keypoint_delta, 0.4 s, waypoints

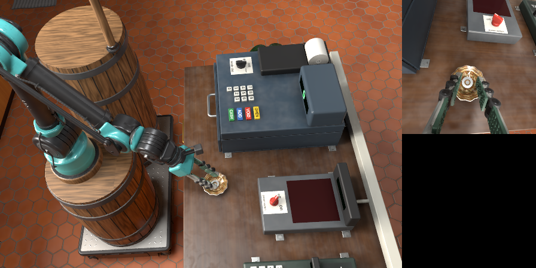R -72 1109 535, 62 78 -10, -16 0 -99, 34. Camera 1156, -8 84 54, 100 10 0

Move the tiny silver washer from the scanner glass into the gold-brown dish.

R464435506508501551491500447
